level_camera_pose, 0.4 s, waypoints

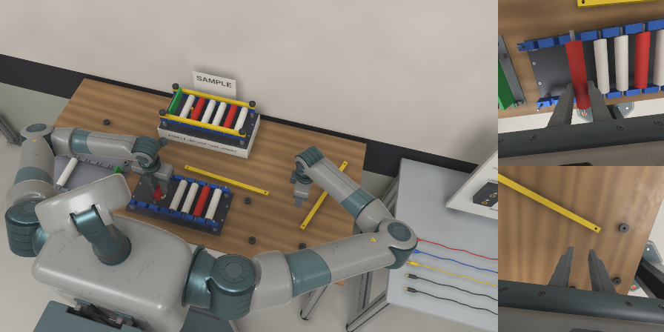R 194 1299 650, 0 100 0, -28 0 -96, 30. L -306 1316 696, -1 100 0, 96 1 -28, 27. Base. Camera 2235, 1 86 52, 100 -1 0
R548825413500600500472500404030 L424829424499600500596501472027 B500500500

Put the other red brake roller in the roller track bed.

R548825412500600500472500404030 L426833423500600500596500472000
